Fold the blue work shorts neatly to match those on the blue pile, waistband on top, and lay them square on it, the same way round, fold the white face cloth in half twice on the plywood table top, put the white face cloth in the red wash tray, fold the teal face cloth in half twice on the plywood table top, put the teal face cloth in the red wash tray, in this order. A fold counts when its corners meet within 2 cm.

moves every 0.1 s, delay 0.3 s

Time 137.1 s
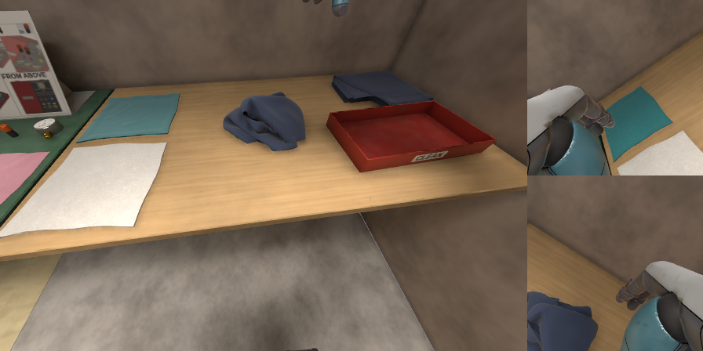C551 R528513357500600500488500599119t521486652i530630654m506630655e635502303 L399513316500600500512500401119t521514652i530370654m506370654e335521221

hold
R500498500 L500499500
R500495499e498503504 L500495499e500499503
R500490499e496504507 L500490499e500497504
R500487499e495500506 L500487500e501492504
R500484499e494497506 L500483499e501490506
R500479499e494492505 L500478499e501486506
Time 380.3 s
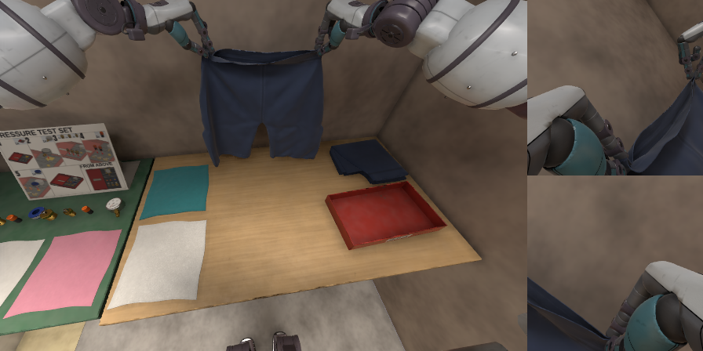C551 R548548420478580556471439574000t519547653i525564655m509555578e653552299 L460548416541579544446561442000t520453654i531436655m506439654e357551289

R501508517502500500500 L497508518501497499500
R501506515502500500500e496502505 L497506516501497499500
R501505511e497501504 L498505512e503500504
R500503507502500501500e497502503 L498504508501498500500
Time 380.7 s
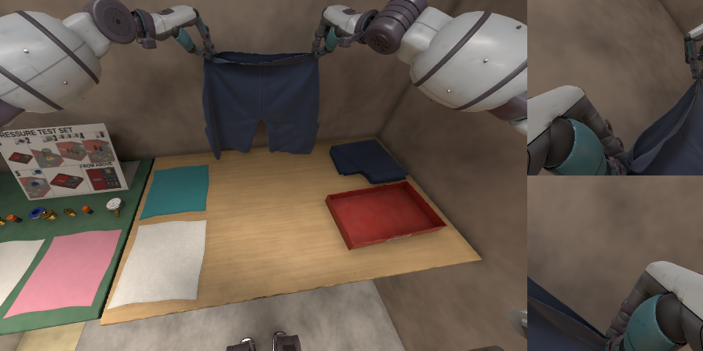C551 R548552428477578558471437573000t519547653i525564655m509555578e650555302 L460552424541578547449563441000t520453654i531436655m506439654e360555292

R501500504
hold
R501499499
hold
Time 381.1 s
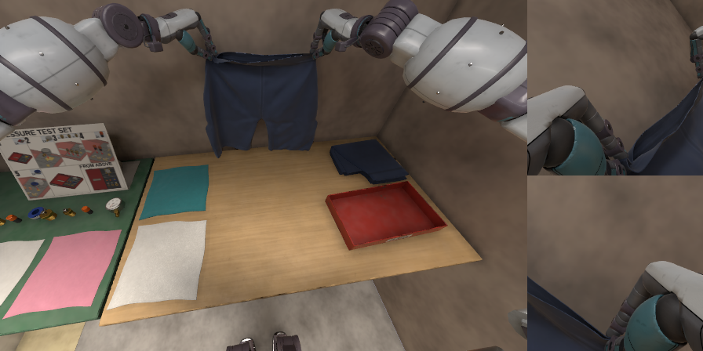C551 R547555433476577560472436571000t519547653i525564655m509555578e649556304 L459554429541577549452564440000t520453654i531436655m506439654e362555294

hold
R501502496 L498503496
R502506491499500499500 L499507492500500501500
R502511486 L499512486
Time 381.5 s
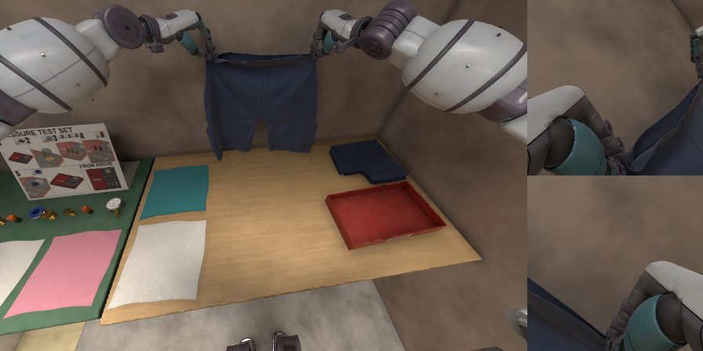C551 R548555433476576560472435571000t519547653i525564655m509555578e649557304 L459554429541577549452564440000t520453654i531436655m506439654e362555295

R502514482499499499500 L500515482499500501500
R502519478498498499500 L500519479
R503520476498498499500 L500520477499500502500
R502522476498498499500 L500521476499500502500
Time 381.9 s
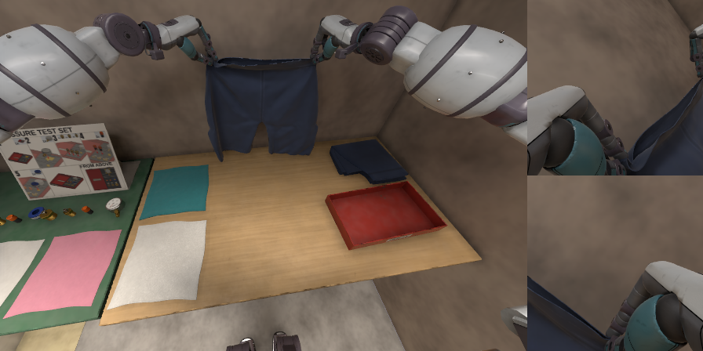C551 R548558429477577559471436571000t519547653i525564655m509555578e650557302 L459558425540577549451564440000t520453654i531436655m506439654e361556292

R502522476497497499500 L500522476498501502500
R502522476497496498500 L500522476498502502500e490502485
R503522476497496498500 L501523476497502503500e490501486
R502522476497496498500 L501523476497502503500e491502486
